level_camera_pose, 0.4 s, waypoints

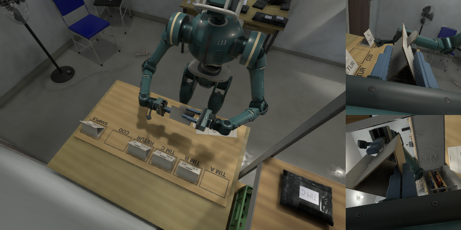R 17 830 517, 90 -1 -44, 1 100 0, 1. L 65 776 487, -91 0 42, 42 -2 91, 36. Base. Camera 1050, 0 85 52, 100 0 0
R504707379590499456501600500001 L516694372409500542542498591036 B500500500

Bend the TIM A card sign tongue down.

R504708376587500450497600496000 L518686368409507540540500591046
